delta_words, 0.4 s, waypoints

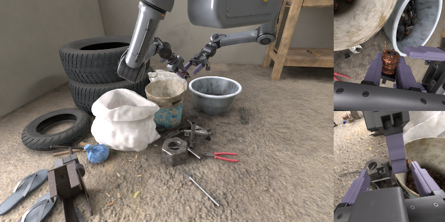R 126 368 1081, -68 44 -58, -62 8 78, 84. L 89 386 1075, 51 79 34, 59 -61 53, 29. Base. Camera 777, -2 52 86, 100 4 0

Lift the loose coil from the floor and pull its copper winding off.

R right 12 up 18 near 1 tipaway 14 ccw 7 tipright 3 close 30 L left 1 near 1 tipaway 0 close 29 B500500500
